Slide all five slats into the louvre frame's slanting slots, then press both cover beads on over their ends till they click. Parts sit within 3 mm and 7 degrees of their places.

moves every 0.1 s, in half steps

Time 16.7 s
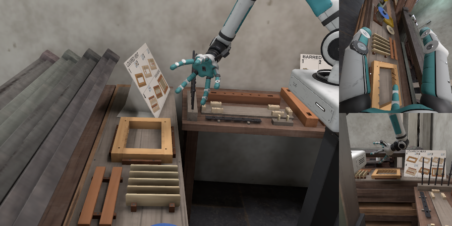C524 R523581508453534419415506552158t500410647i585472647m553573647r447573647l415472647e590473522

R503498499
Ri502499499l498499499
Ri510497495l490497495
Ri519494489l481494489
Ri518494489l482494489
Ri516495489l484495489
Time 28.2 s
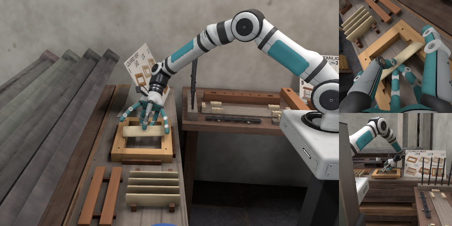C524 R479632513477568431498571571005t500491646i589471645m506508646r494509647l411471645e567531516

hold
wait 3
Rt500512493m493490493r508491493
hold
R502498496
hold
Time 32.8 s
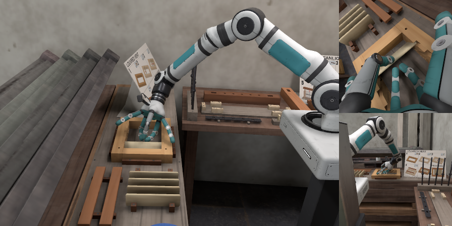C524 R480638506473568432499571571018t500483646i609464632m510514647r490514646l391465632e566529514

hold
R501490503i503499498
R501472507i501500499l499500499
R503456495504500500500
R505446467511500501500
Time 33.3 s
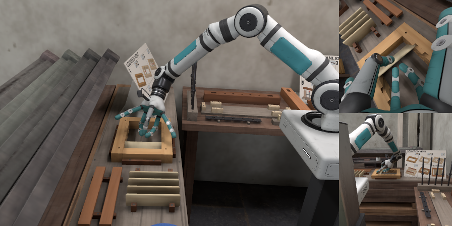C524 R480632505472570434499569572018t500483646i612463629m510514647r490514646l388464629e568526513

R509450440521500502500
R520468423530500502500
R527484413535500502500
R532492413536498500500
R531494415536498500500
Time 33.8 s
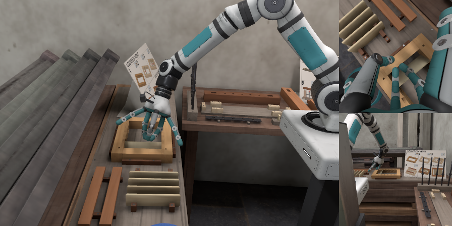C524 R485627484472585456499545589019t500483646i613463629m510514647r490514646l387464629e578509495

R531496415538498501500
R532496416537500502500
R532498417535500502500
R529498423533500501500
R525498430529498501500
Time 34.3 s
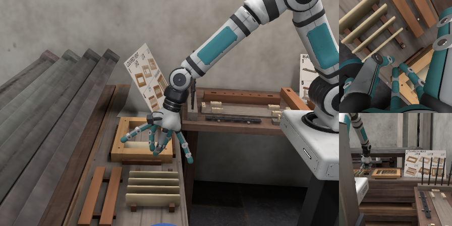C524 R493627463471595485498515599019t500483646i613463629m510514647r490514646l387464629e587501478

R520504436524498501500
R513516442520500501500
R508524453515500501500
R502522468509500500500
R501514485
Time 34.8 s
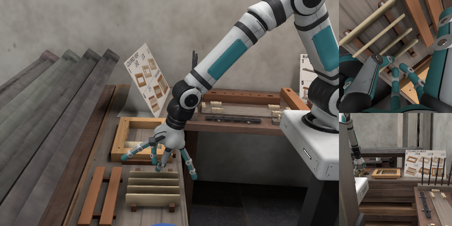C524 R495632451471596499497500600019t500483646i613463629m510514647r490514646l387464629e586502469

R500506496
hold
hold
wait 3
R503498504
R502498505
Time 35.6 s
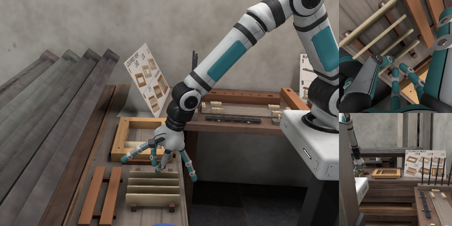C524 R495632450471596499497500600019t500483646i613463629m510514647r490514646l387464629e586503469

hold
hold
hold
R498510504
R494524504502502501500
R492528503
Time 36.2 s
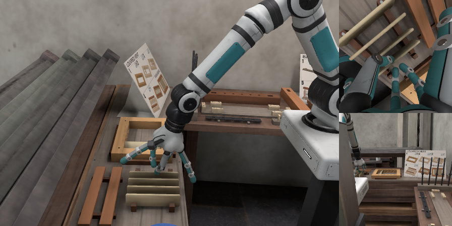C524 R494635451471596499498500600019t500483646i613463629m510514647r490514646l387464629e584504468

R495522502500500500500
R498512504
hold
R502498501
hold
hold
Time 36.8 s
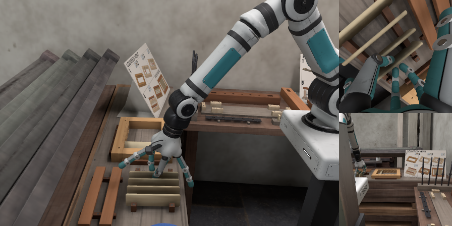C524 R493638451471596499498500600019t500483646i613463629m510514647r490514646l387464629e581506468

hold
Rt500503500m498497500r502498500
Rt500505500m497496500r503496500
Rm497496500
Rt500505500m496496500r503496500
Rt500505500m496496500r503496500
Rt500505500m496495500r503496500
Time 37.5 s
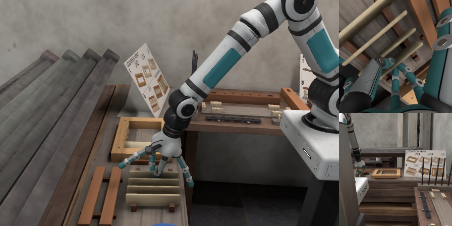C524 R493638451471596499498500600008t500488647i613463629m507510647r493510647l387464629e581506468

Rt500499500m499499499r504495500
Rt500505497i499500501m496495496r503496497l501500501
Rt500510493i496501503m494491493r506493493l503501503
Rt500515491i494502505m491489492r507490491l506502505
R501490503i494502505r507491492l506502505
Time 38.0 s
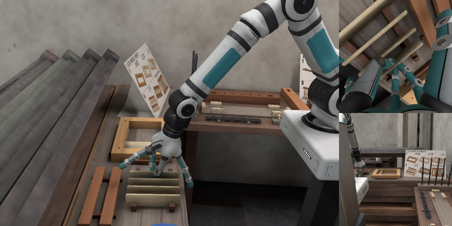C524 R493638451471596499498500600005t500490646i609464632m506508647r494508647l390464631e581506468

R501474503i494502505r507491493l506502505
R502452505497500501500i494502505l506502505
R500434509493500501500i494502504m492489492l506502504
R497440530487500498500i494502504l506502504
R490464557481500497500i494502504r507491494l506502504
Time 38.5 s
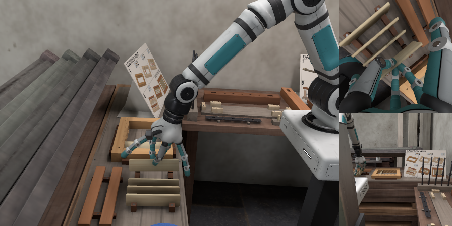C524 R492628452471596496498503600004t500490646i602467638m506508647r494508646l398467638e587501471

R485486582475498497500i494502504l507502504
R483496594472498498500i494502504l507502504
R482500600470500498500i493502504l507502504
R482502605470500498500i493502503r507492494l505502503
R480500608470498498500l505502502
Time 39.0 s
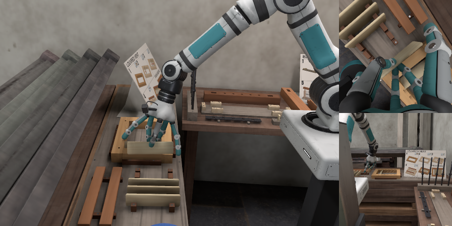C524 R488625474473593473498527596004t500490646i593470643m506508647r494508647l407470643e583504486

R481500611468498498500
R479502610468500498500
R480502608468500498500
R481502607470498498500
R481504607470498498500
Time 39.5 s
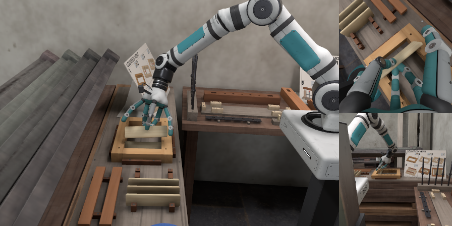C524 R482625506476580445497556583004t500490646i589471645m506508647r494508647l412471645e574517507

R486510593472500498500
R491520569479500498500
R497524543487500500500
R500522522491500500500
R499512511
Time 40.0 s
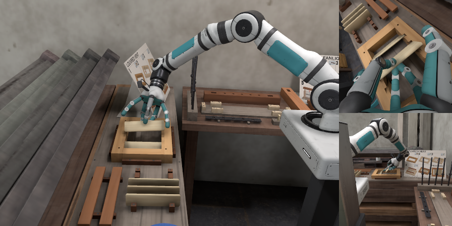C524 R479630522477569431498570571004t500490646i589471645m506508647r494508647l412471645e568533520

R501504503
Rm491488491r507493494
hold
hold
hold
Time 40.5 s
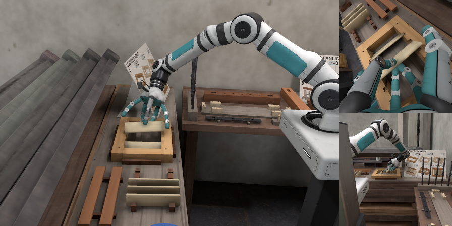C524 R479631523477569431498571571004t500490646i589471645m506508647r494508647l412471645e567534521

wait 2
R502498496
hold
Rt499513492r507493495
R501498498
hold
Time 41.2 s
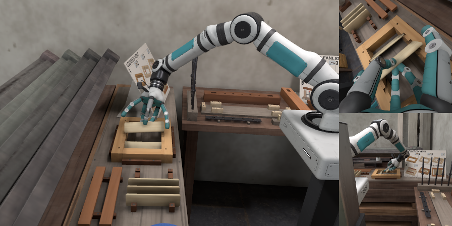C524 R479631522477569431498571571004t500490646i589471645m506508647r494508647l412471645e567534520

hold
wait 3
R501502494503502499500
R502506487504504500500t499513492m490488490r507494495
R502506487504502500500
R501506489
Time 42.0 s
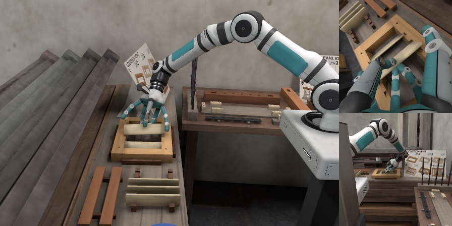C524 R479632520477570433499569572004t500490646i589471645m506508647r494508647l412471645e567532519

R500506491
R500506491
R502504492501502503500
R504506491500506504500
R505506489500506504500
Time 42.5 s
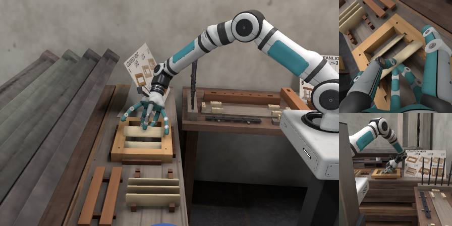C524 R479635518474570434500569573004t500490646i589471645m505508647r493509647l412471645e567531518

R504508491500504504500
R501508489
R502510487t499513492m491488491r508490493
R502510487
R502510487
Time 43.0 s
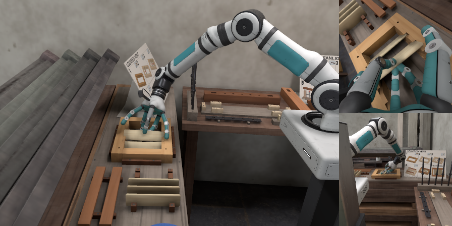C524 R480637515472570434499569573004t500490646i589471645m505508647r493508647l412471645e567531517

hold
hold
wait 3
Rt499507497m496493496r504495497
Rt500499500m500499500r500499500
Rm500501500r500501500
